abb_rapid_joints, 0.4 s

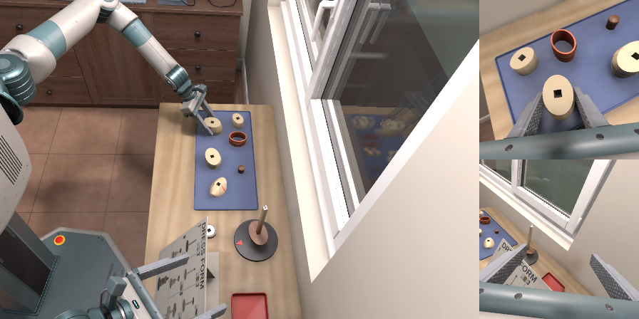R joints 42 38 -12 131 -120 82 3, 629 -189 401, 71 55 -43, 67 -72 18, 128. L joints 84 80 -122 101 -119 22 29, 563 551 25, 53 -11 -84, -19 -98 0, 59. Torso joints 722. Base. Camera 666 -423 1189, 2 58 -81, 99 9 8
T_ROB_R: MoveAbsJ [41.7,38.2,-11.7,131.3,-120.2,82.0,3.5], vmax, fine, tool0;
T_ROB_R: g_MoveTo 128.0;
T_ROB_L: MoveAbsJ [83.8,80.4,-121.7,101.1,-119.1,21.9,29.3], vmax, fine, tool0;
T_ROB_L: g_MoveTo 58.9;
Set_torso [722.1];
Set_base [0.0,0.0,0.0];

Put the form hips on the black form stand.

T_ROB_R: MoveAbsJ [41.6,38.2,-11.7,131.2,-120.2,81.9,3.4], vmax, fine, tool0;
T_ROB_L: MoveAbsJ [90.1,81.8,-118.1,105.6,-109.4,30.9,18.7], vmax, fine, tool0;
T_ROB_L: g_MoveTo 49.0;
Set_base [-0.1,0.1,0.0];
